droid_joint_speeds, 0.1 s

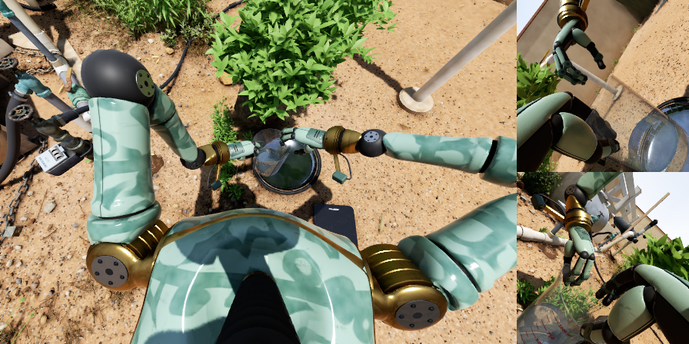R joints 129 49 35 126 -8 -3 -76, 360 -57 332, 14 31 -94, 38 86 34, 35, tips 13 16 104, 18 63 106, 3 63 105. L joints 125 4 2 132 -52 63 -20, 359 48 271, 34 -29 -89, -39 82 -42, 0, tips 13 -30 104, 18 -42 105, 4 -43 106. Torso joints 51. Camera 109 6 766, 36 4 -93, 11 -99 0

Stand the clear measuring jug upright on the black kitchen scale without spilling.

[0.00, 0.00, 0.00, 0.00, 0.00, 0.00, 0.00, 0.56, 0.000, 0.000, 0.000, 0.000, 0.000, 0.000, 0.000, 0.000, 0.000, 0.00, 0.00, 0.00, 0.00, 0.00, 0.00, 0.00, 1.00, 0.000, 0.000, 0.000, 0.006, -0.014, 0.002, 0.000, 0.000, 0.000, 0.000]
